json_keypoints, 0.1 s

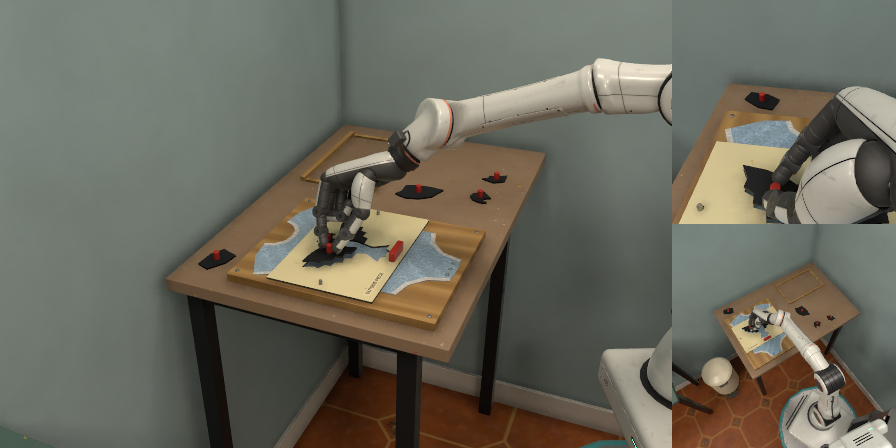R 687 -184 58, 31 42 -85, 82 -57 1, 0, tips 23 53 176, 23 82 178, 9 63 96, -14 59 85, -30 57 78. Base. Camera 651 978 745, 2 -87 -49, -100 -1 -3
{"arm": {"points": [650.7, -234.5, 160.4, 679.2, -177.8, 58.1, 695.6, -189.2, 58.3], "thumb": [22.8, 52.6, 176.1], "index": [22.8, 82.2, 178.0], "middle": [8.7, 62.6, 96.2], "ring": [-14.0, 58.6, 85.4], "little": [-30.3, 57.0, 77.5]}, "base": [0.0, 0.0, 0.000]}

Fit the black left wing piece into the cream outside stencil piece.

{"arm": {"points": [651.2, -235.5, 155.7, 679.3, -178.8, 53.2, 695.8, -190.3, 53.3], "thumb": [23.4, 55.8, 175.2], "index": [23.2, 78.9, 177.1], "middle": [8.6, 62.7, 96.5], "ring": [-14.2, 58.7, 85.4], "little": [-29.7, 57.0, 77.7]}, "base": [0.0, 0.1, 0.000]}
